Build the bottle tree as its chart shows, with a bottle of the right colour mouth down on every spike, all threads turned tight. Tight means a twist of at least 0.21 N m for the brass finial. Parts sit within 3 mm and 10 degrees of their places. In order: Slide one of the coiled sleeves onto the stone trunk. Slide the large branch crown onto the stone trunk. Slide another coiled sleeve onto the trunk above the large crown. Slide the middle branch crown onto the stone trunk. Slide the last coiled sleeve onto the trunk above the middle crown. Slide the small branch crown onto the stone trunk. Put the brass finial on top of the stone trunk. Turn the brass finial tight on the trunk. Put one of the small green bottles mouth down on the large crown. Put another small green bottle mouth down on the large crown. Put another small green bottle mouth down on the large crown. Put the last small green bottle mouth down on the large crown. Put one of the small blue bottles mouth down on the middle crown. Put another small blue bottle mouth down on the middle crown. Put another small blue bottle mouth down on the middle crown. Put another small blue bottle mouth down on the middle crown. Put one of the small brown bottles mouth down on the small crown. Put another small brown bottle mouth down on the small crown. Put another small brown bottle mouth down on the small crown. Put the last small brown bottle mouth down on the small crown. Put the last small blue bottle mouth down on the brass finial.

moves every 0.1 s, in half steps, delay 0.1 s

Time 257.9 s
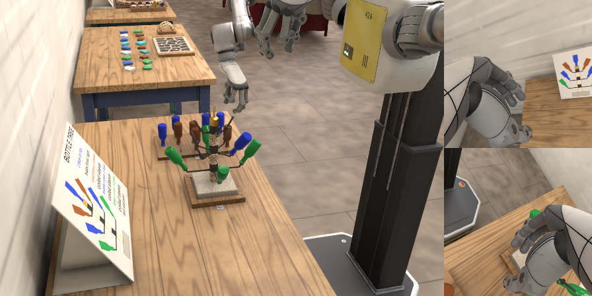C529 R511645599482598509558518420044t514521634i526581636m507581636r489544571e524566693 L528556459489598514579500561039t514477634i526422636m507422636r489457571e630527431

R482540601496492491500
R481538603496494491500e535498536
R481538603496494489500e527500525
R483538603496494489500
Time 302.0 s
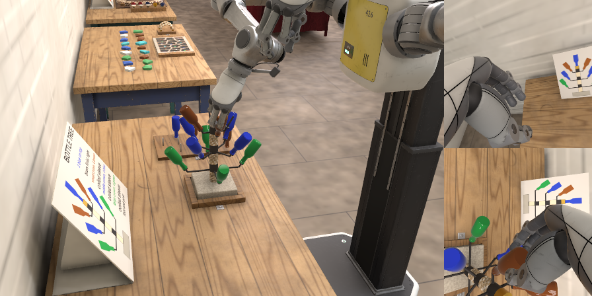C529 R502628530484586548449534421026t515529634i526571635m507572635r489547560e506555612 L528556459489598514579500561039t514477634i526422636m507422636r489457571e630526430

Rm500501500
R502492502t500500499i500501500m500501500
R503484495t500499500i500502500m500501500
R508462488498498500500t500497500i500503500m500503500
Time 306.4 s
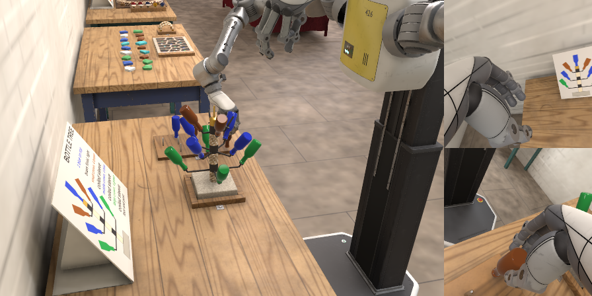C529 R508679618500600500568500427027t515528634i526571635m507571636r489544571e528580695 L528556459489599514579500561039t514477634i526422636m507422636r489457571e631526430

Rt501512497r500500497
Rt501512497i499493498m500493498r500500497
R502498500t501511497r500500497
Rt501511497r500500497
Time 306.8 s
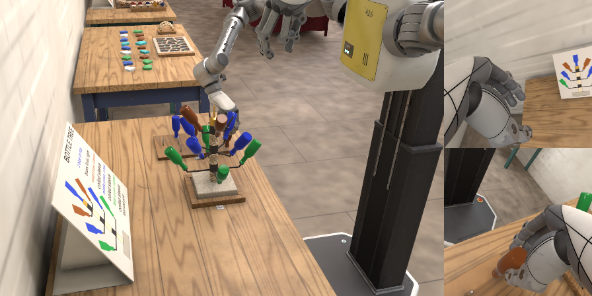C529 R508679618500600500568500427026t515529634i526571636m507571635r489544567e528580695 L528555459489599514579500561039t514477634i526422636m507422636r489457571e631526430

R502498500t501512497r500501497
Rt501512497m500494498r500501497
R502498500t501512497r500501497
Rt501512497
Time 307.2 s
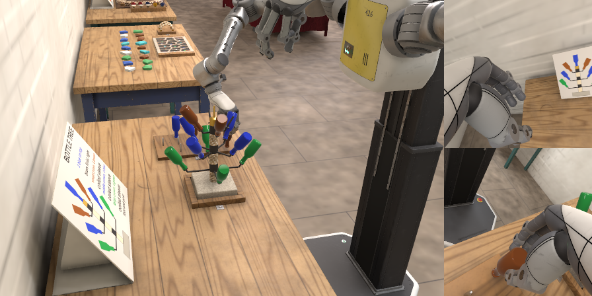C529 R508679618500600500568500427026t515529634i526571635m507570635r489545563e528580695 L528555459489599514579500561039t514477634i526422636m507422636r489457571e631526430

R502478502t501512497r500501498
R502444502t501512497e500464508
R511422492501496504500t501512497r500502499e500450510
R524416477501486508500t501512497e497448505
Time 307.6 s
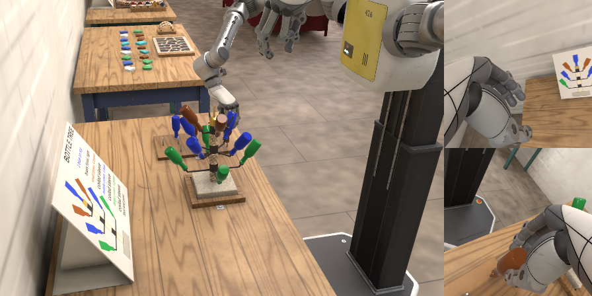C529 R508674618500600500568500427026t515529634i526571635m507571635r489546560e528576696 L528556459490599514579500561039t514477634i526422636m507422636r489457571e631526430

R537422460502478512500t501512497
R547430446503476516500t501512497
R551436436503474518500t501512497
R550438432501472516500t501512497
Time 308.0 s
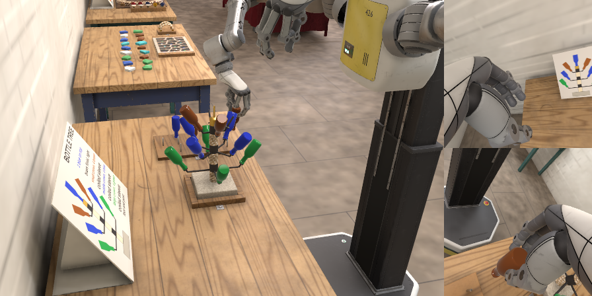C529 R516655608488599501579510439026t515529634i526571635m507571635r489547560e527566696 L528555459489599514579500561039t514477634i526422636m507422636r489457571e631526430

R548438430501472516500t501512498
R544438429503474518500t501512498
R539440428503474518500t501512497e454474427
R533440425501472516500t501512497
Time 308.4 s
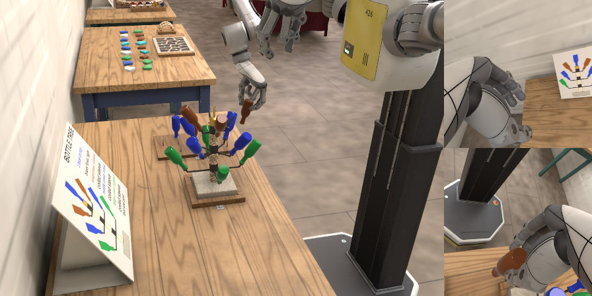C529 R526642592475597499587523457026t515529634i526571635m507570635r489547560e519562686 L528555459490599514579500561039t514477634i526422636m507422636r489457571e630526430

R524438424501472516500t501512497
R516438424501474518500t501512497
R506438422501474518500t501512497
R493440422503472516500t501512497
